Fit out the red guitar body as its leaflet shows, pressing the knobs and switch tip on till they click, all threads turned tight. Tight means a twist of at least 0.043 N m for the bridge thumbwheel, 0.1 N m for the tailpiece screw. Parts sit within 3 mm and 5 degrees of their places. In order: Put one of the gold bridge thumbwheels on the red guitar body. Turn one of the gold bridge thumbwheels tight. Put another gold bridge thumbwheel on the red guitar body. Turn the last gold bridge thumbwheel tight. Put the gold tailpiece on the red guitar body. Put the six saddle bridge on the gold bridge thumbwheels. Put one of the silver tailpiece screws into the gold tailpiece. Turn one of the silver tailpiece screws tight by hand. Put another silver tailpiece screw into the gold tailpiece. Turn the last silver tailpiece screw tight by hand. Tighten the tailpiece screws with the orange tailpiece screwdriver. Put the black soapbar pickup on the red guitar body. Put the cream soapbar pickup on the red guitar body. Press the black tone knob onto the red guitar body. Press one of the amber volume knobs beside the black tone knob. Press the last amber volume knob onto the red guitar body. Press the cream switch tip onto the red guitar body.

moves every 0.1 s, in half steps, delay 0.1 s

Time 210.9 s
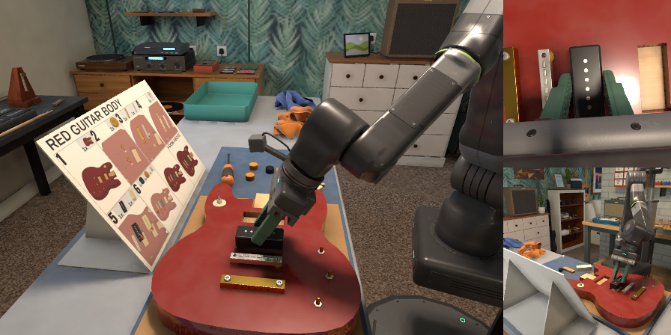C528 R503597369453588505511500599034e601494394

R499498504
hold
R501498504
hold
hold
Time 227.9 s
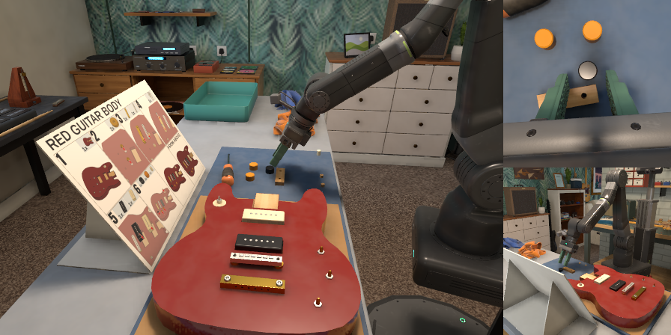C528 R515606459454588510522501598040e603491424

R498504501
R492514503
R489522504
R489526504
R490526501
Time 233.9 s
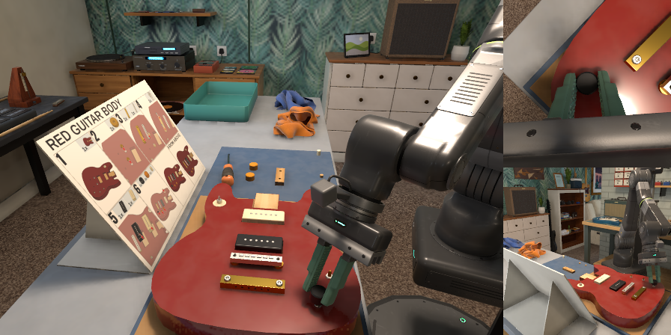C528 R524599336465588469433500574023e609492392

R501508502
R501510502
R501510502
R501508502
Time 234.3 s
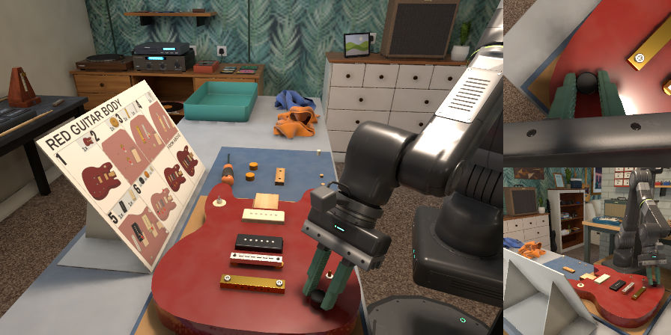C528 R524601335465588468433500574023e608493391

R501514502
R501516502
hold
R501512502
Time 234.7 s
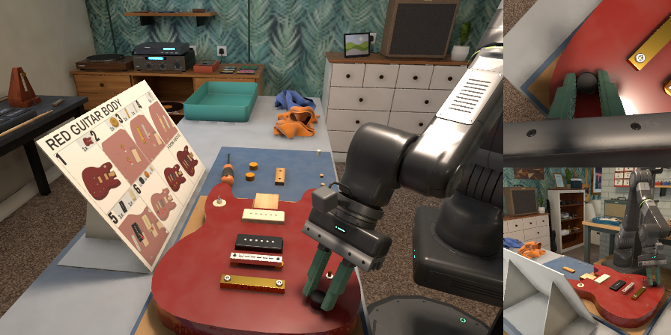C528 R524601335465588468433500574023e608493391

R501508502
R501504502
R501498502
R501496502
hold
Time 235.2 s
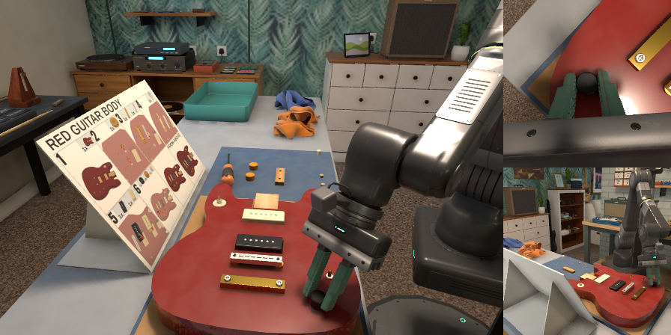C528 R524601335465588469433500574023e608493391

hold
R501496502500500500511
hold
hold
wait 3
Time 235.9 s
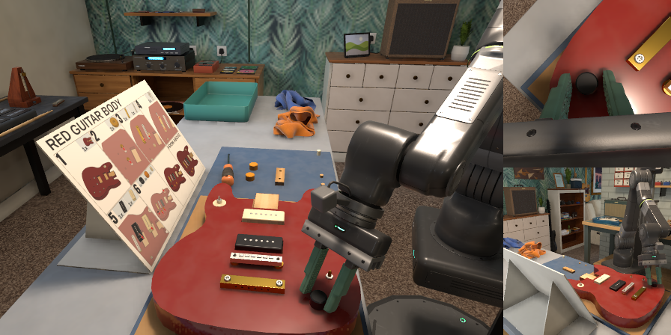C528 R524601335465588469433500574034e608493391

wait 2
R501486502
R499470504
R498456524500504500500
R494452549500510500500
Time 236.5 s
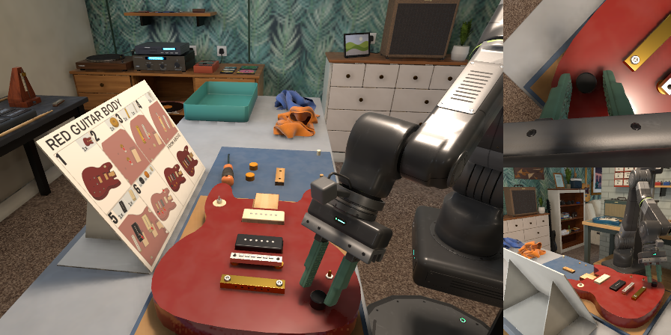C528 R524597336465588469433500575034e609492392

R488464579500516500500
R484480603500522500500
R481490615500526500500
R480496617500526500503
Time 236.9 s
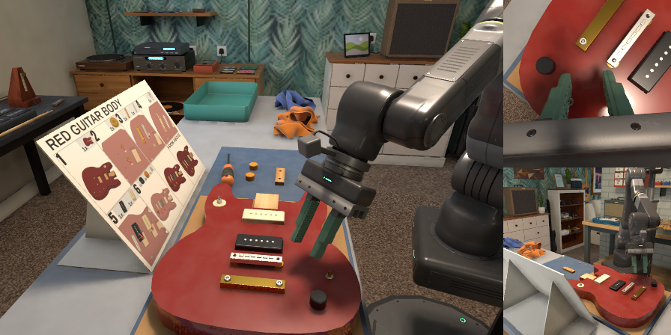C528 R521590355461588473444500583034e615489401

R479498616501526502500
R481500615501526502500
R482500617502524499500
R480500617502526499500
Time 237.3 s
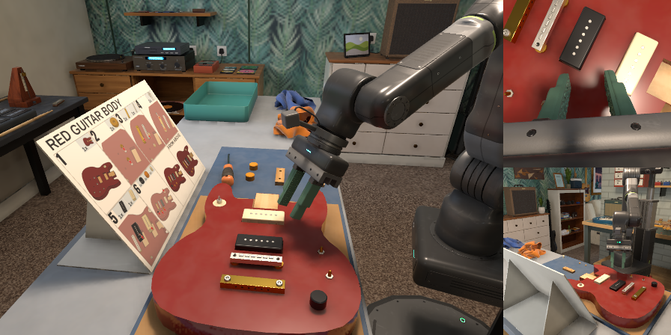C528 R516590380457588481461501592037e617488407

R479500616502526499500
R481500615500526500500
R480500617500526500500
R480498617503526501500
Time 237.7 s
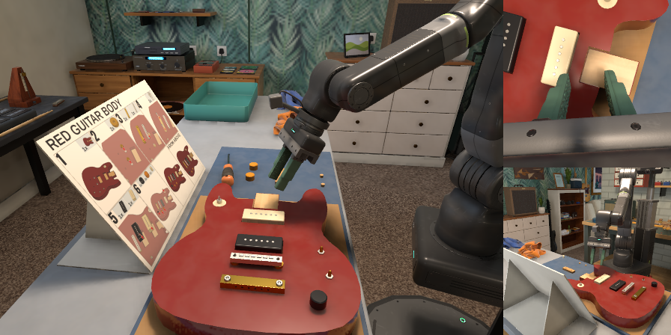C528 R512590405454588489479501598037e617487412

R479500616503526501500
R481502613500524500500
R481508607500524500500
R480516598502522499503
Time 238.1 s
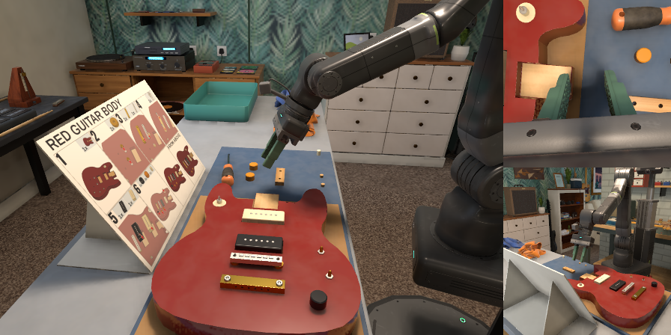C528 R507590430453588498498501600037e612488416

R479532584502518499500
R479544571503516501500
R482550551503512501500
R485548529500506500500
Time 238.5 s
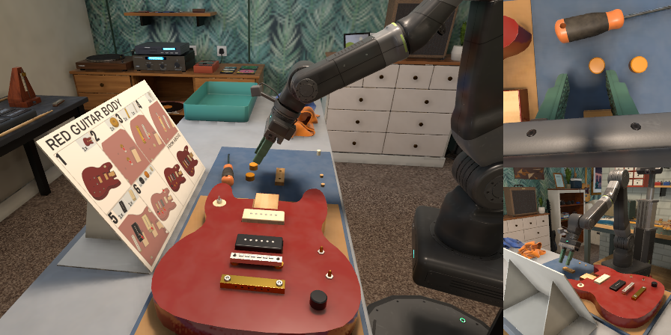C528 R503598447454588505511500599040e602491420

R491538512500504500500
R495522504
R500508500
hold
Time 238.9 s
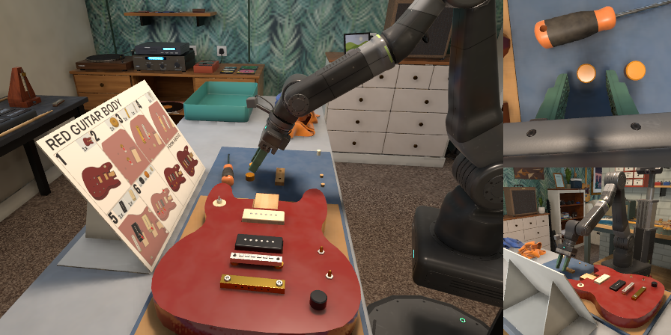C528 R501605450454589506513500599040e595494422

hold
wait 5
R497510499
R493522498
R491528499
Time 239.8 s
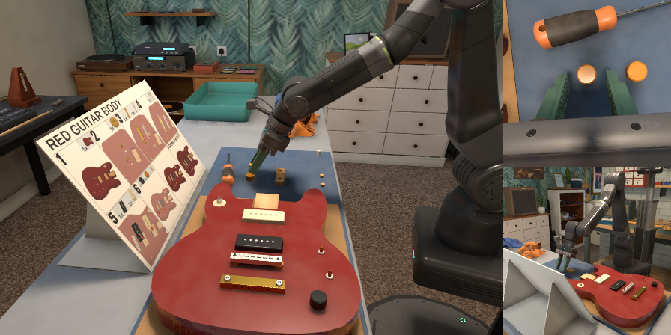C528 R500607450454588506513500599040e594494422

R490526501
R492520503
R496514501
R498508501
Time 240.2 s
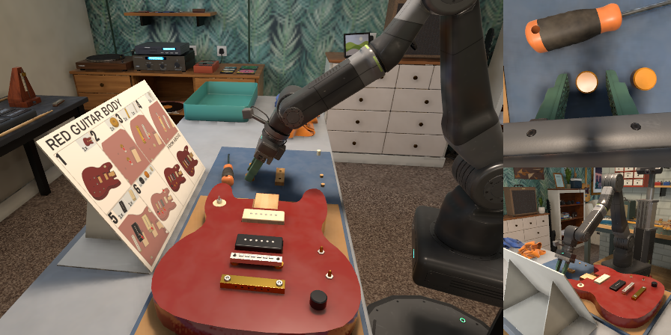C528 R498612450454589506513500599040e588497423

R500502500
hold
R502498499500500500460
R502498499
hold
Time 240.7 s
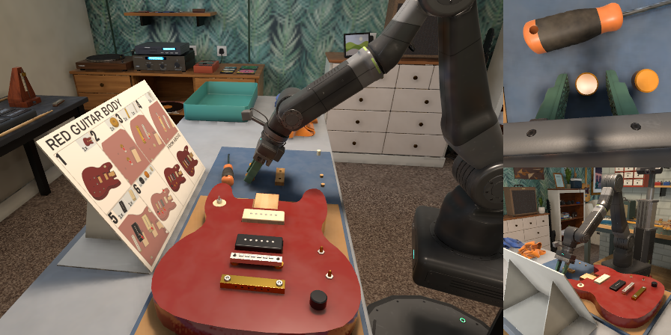C528 R497613450454589506513500599040e587498423

hold
hold
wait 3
R502484499
R502466499
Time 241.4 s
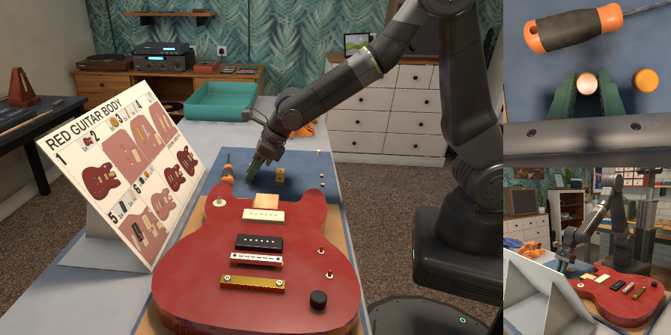C528 R497613450454589506513500599024e587497423

R504442494501498502500
R509424484500496500500
R516418456500490500500
R523424428500482500500
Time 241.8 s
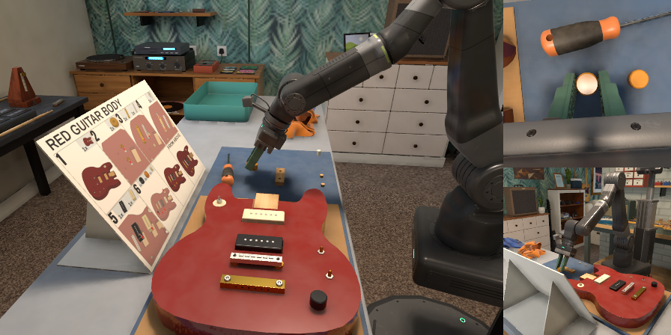C528 R498602448453588506512500599024e595494421

R532446406500478500500
R538470393500474500500
R539488389500472500500
R538498387497474499500
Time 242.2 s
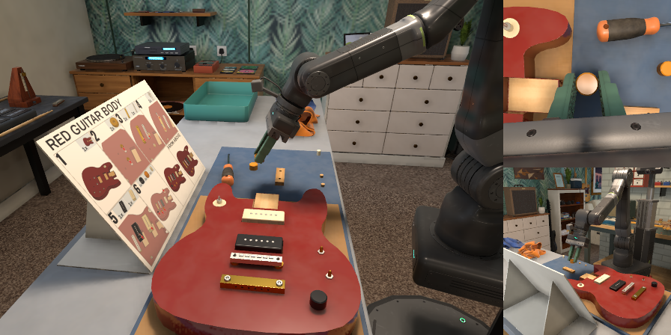C528 R505590429453588499496499600024e609489416

R538500387497474499500
R540500386498472501500
R540500386498472501500
R540502384499472498500
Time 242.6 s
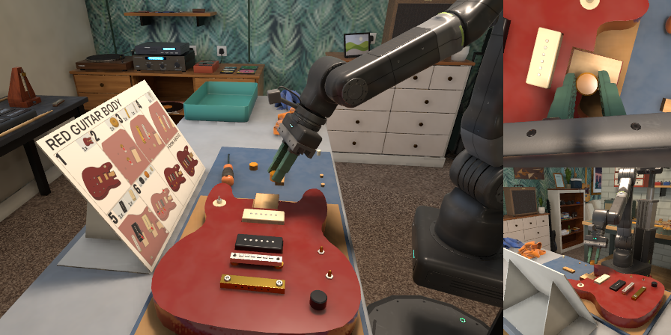C528 R513589404454588489476499597024e618487412

R540502384499472498500
R538500387498472501500
R537500389498474501500
R538504393497474499500
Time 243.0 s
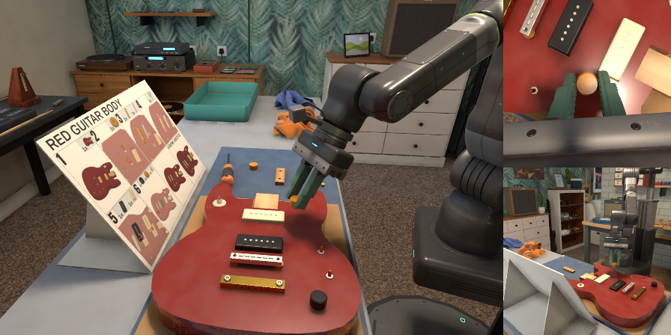C528 R521589379457588480457499590024e622487410

R536510398499474498500
R531514408500478500500
R525520426498482501500
R519526446497486499500
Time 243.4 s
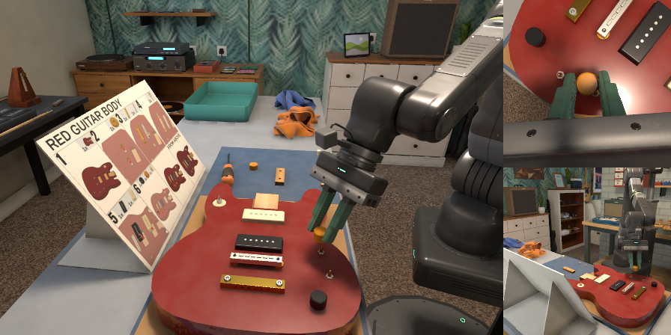C528 R529591357462589474441499581024e621487405

R511526471497492499500
R504520488
R501512497500498500500
hold
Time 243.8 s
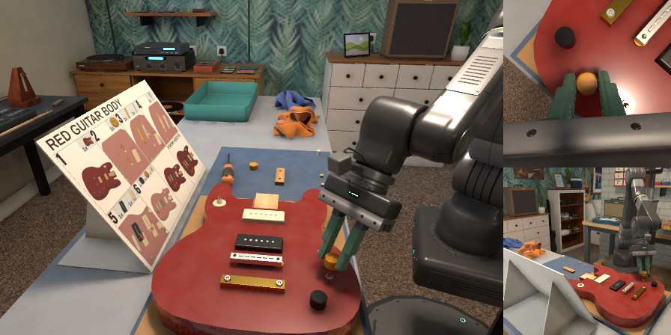C528 R532596349464588470436500577024e618488401

hold
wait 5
R499500503
R499502503500502500500
R499506503
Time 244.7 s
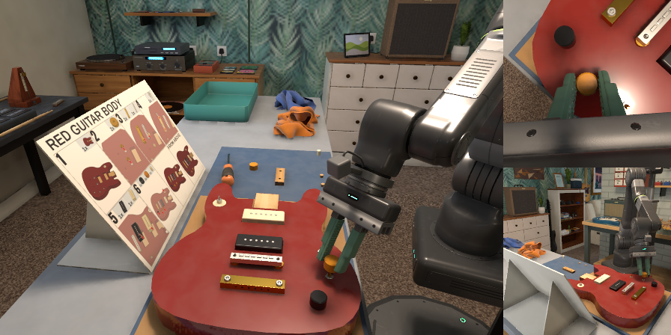C528 R531597349464588470436500577024e617488401

R500508500
R501510502
R501510502
R501510502
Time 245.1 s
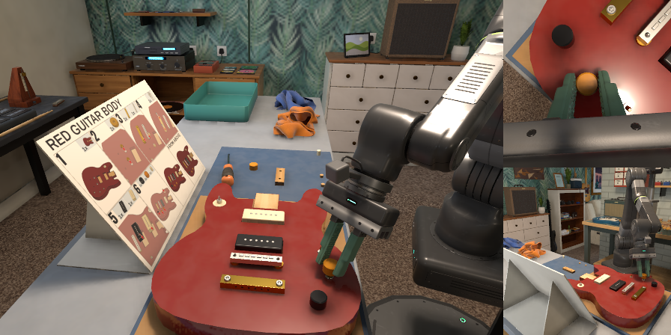C528 R531599349464588470436500577024e616489400

R501510502
R501510502
R501508502
R501508502
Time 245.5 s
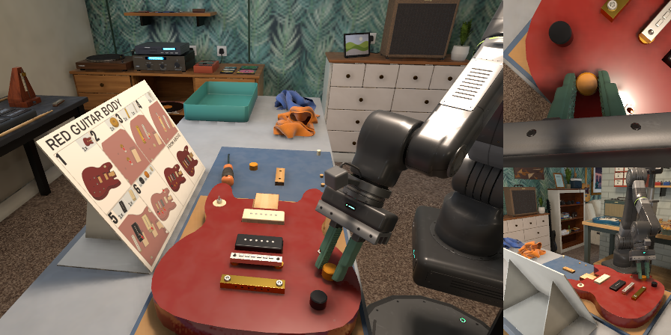C528 R531601349464588470436500577024e615489399

R501512502
R501514502
hold
hold
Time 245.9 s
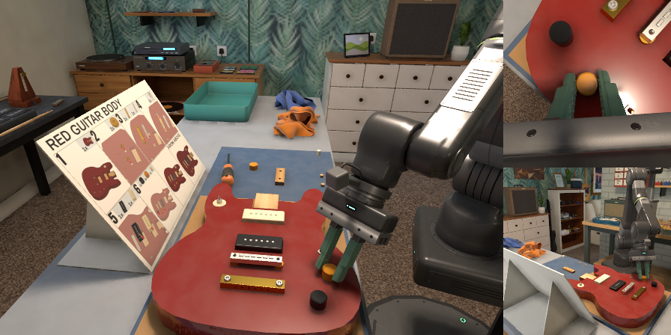C528 R531602349463588470436500577024e615489398

R501506502
R501502502
R501498502
R501496502
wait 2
R501496502500500500511
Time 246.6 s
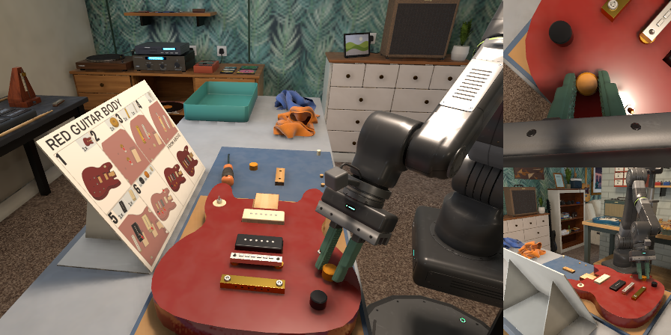C528 R531602349464588470436500577024e615489399

hold
hold
hold
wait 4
R501486502
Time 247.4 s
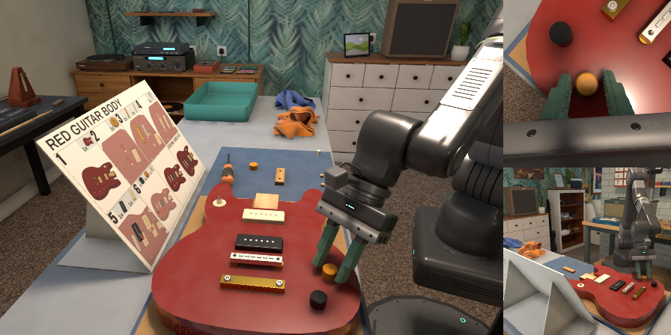C528 R531601349464588470436500577035e615489399

R500470506
R496456525498506501500
R492452549500512500500
R484460582500518500500
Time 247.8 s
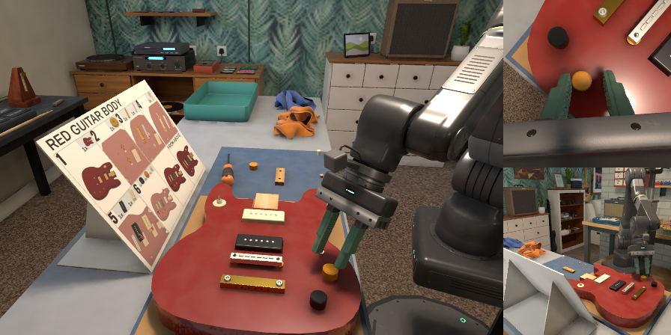C528 R530594353463588471439500579035e618488402

R478478605500524500500
R475492615500526500500
R476498617500528500503
R476500617502528499500
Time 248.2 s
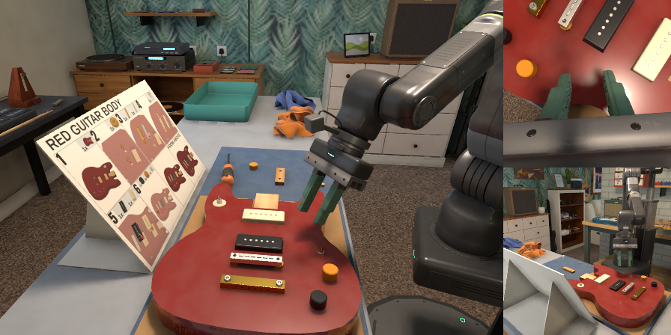C528 R526590375459588478453501588035e623487409

R478500618502528499500
R478500618500528500500
R476500617501528502500
R474500618503528501500
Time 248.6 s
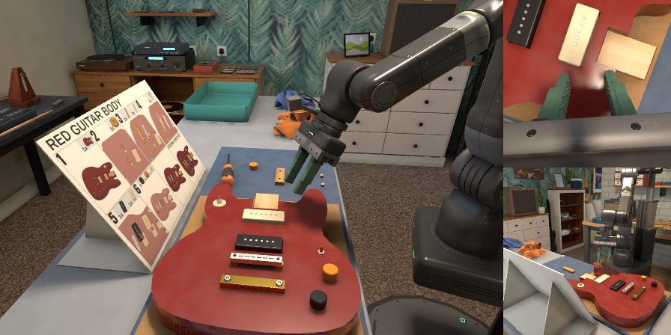C528 R520590400455588486473501596038e624486413

R476500617502528499500
R476500619502528499500
R476502619502528499500
R476502617502528499500
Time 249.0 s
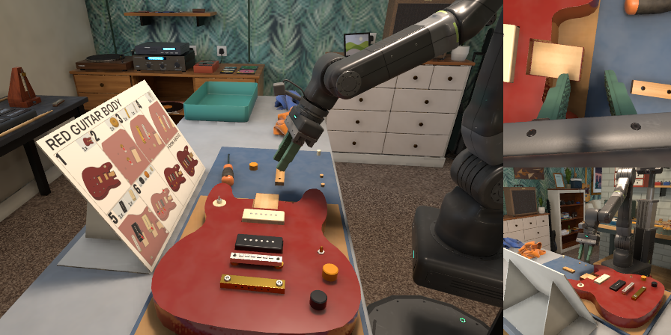C528 R515590426454589496493501600038e619487416

R474502613502526499500
R476508606501524502500
R476518600501524502500
R476532589502522499500
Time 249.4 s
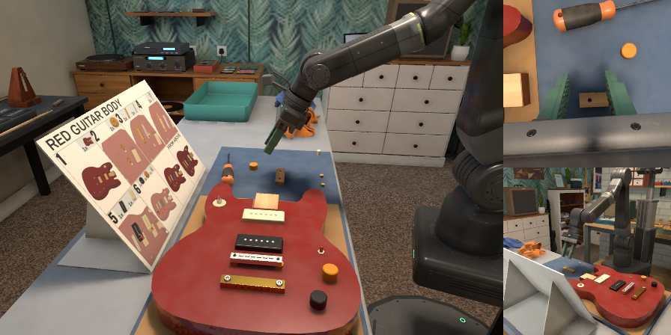C528 R509591450454588505512501599038e611489420

R475544574502518499500
R478550552503512501500
R485550531501506502500
R492538513500504500500
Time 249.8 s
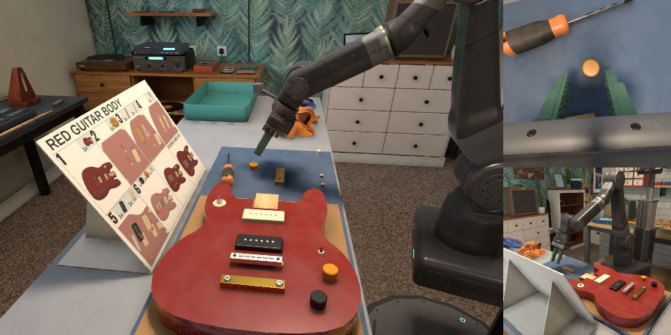C528 R504601464455589510523500597038e599493425

R495524504
hold
R502502499
hold
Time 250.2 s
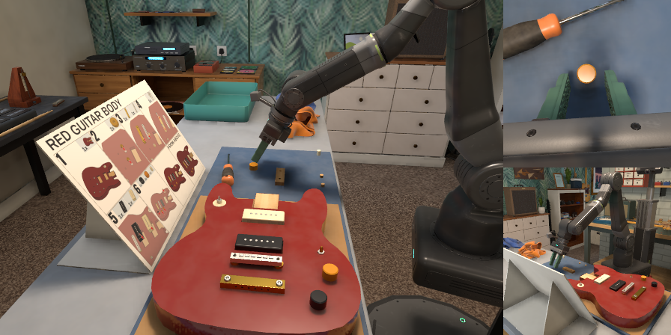C528 R503605465455589511524500597038e594495427

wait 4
R503498497
hold
R502498499
hold
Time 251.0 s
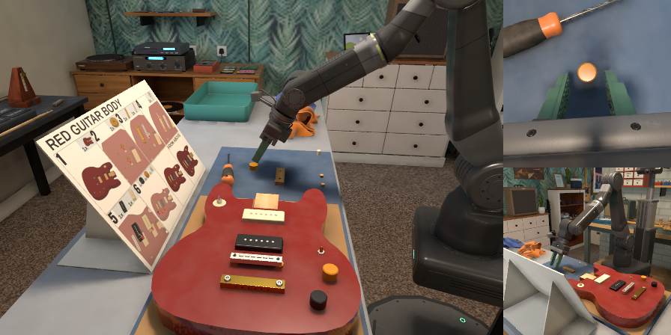C528 R503605465455589511524500597038e594495427

hold
R498510501
R492520503
R490526501
R490526501
R492522503
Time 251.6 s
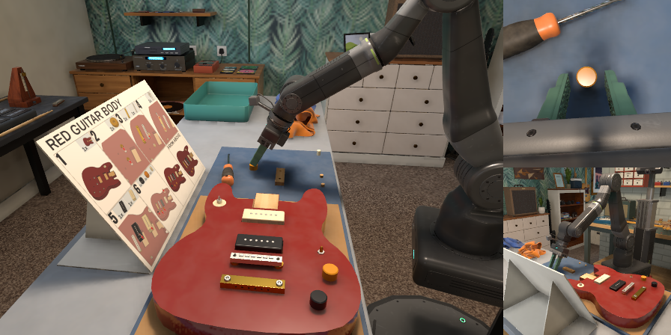C528 R502609465455589511524500597038e590496428

R494516502
R498508501
hold
hold
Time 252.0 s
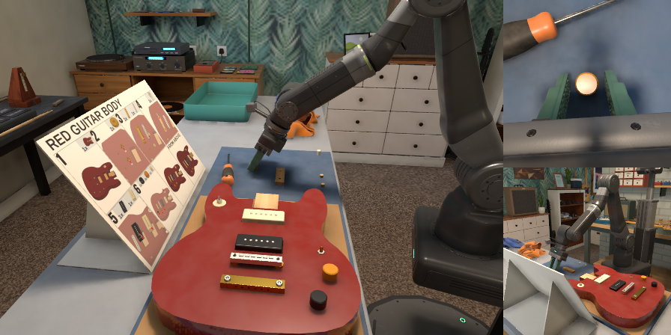C528 R500613466455589511524500597038e587498429

R502498499500500500462
hold
hold
hold
hold
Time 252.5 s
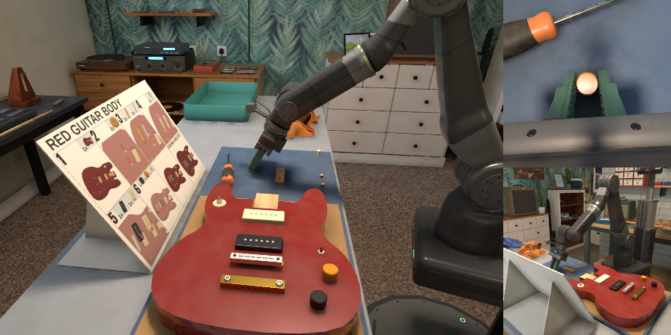C528 R500613466455589511524500597024e587498429

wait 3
R502484499
R502466499
R504440494501498502500
R507422483500496500500
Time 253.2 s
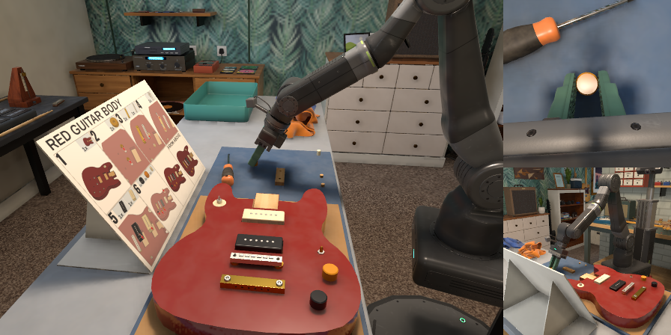C528 R500608466455589511524500597024e589497428

R514418455500490500500
R521426429500482500500
R530446405500476500500
R533470391500474500500
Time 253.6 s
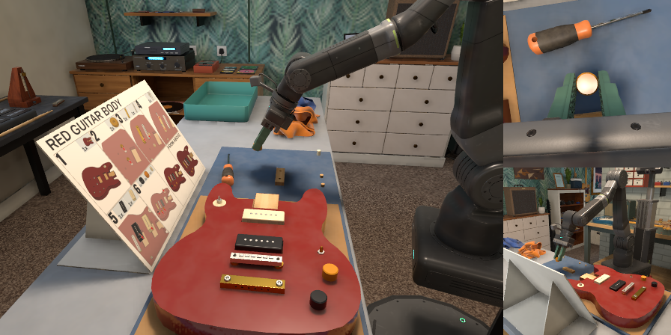C528 R504592454454588507514500599024e602491423

R534488386500474500500
R536498385497472499500
R535502384497472499500
R535500384500472500500
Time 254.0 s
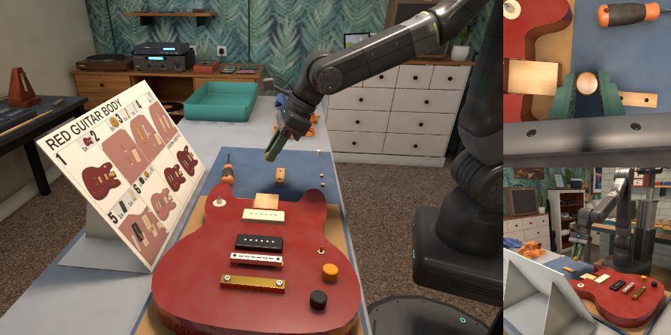C528 R511589429454589497494500600024e614488417

R536500385500472500500
R536500385497472499500
R535500384497472499500
R535502384498472501500
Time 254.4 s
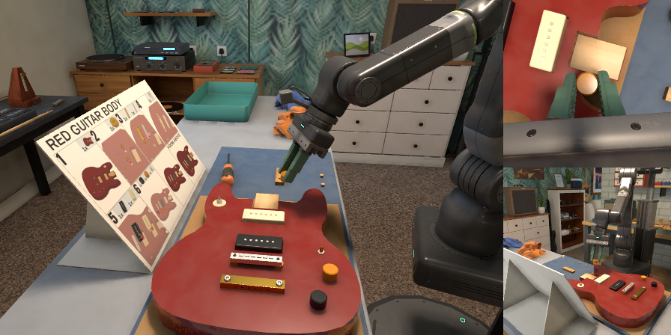C528 R519589404455589488474500597024e622487414

R534502386498472501500
R533502391497474499500
R532508398499476498500
R529514407500478500500
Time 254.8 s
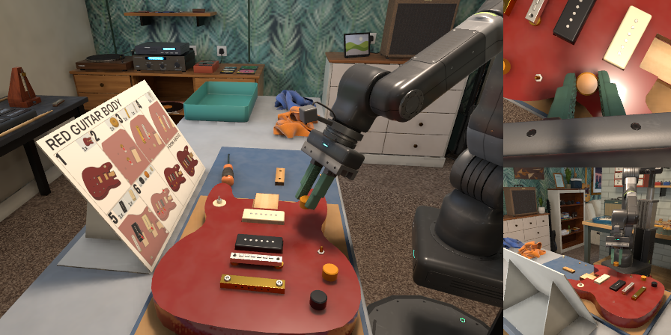C528 R526590379458589480456500590024e625486411

R523522426498482501500
R517528445498486501500
R510526469
R504520488499496498500
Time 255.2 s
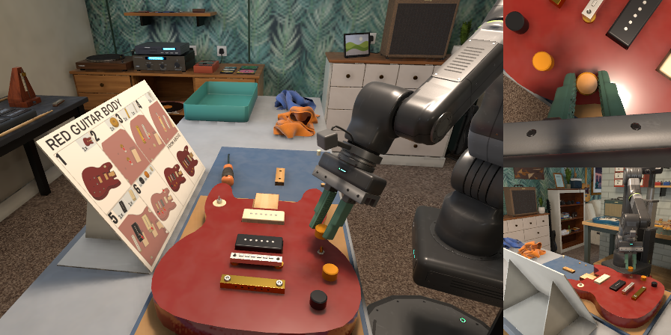C528 R531595365461588475445499584024e622487407

R501510497
R500504500
hold
hold
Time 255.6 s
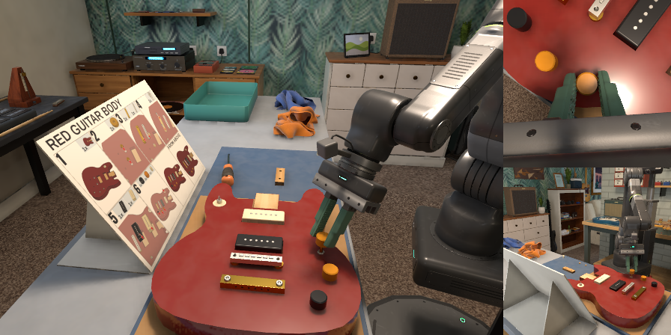C528 R531597364462589474444500583024e620487406

hold
hold
hold
R501500504
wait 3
R500500500
R498502501
R498506501
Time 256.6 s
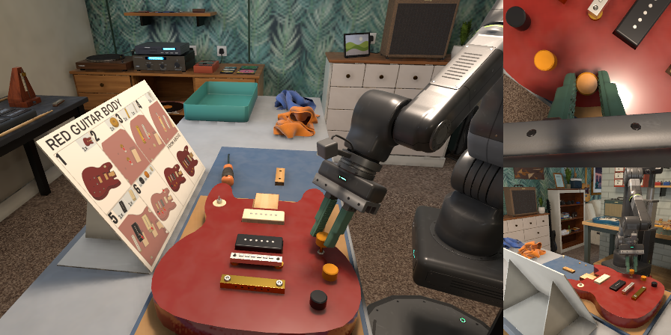C528 R531597364462589474444500583024e620487406

R500510500
R503510501
R503508501
R501508502
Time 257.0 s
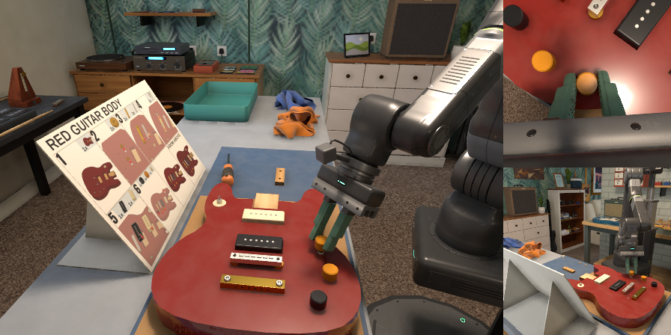C528 R531599364462589474444500583024e619488405

R500510500
R501510502
R501510502
R501510502
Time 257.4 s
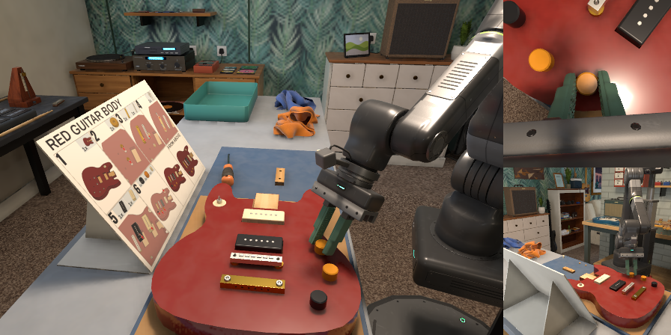C528 R530601364462589474444500583024e618488404

R501514502
R501516502500500500500
hold
R501512502
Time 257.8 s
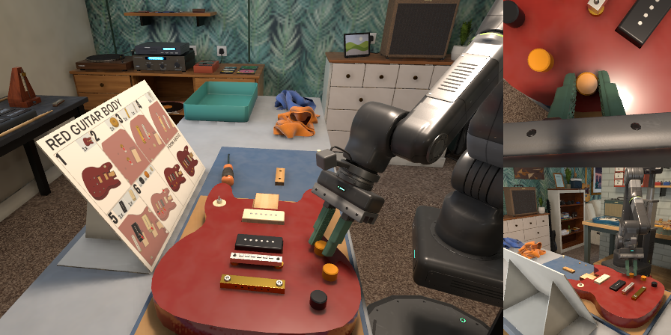C528 R530602364461588473444500583024e617488404

R501508502
R501504502
R501498502
R501496502
hold
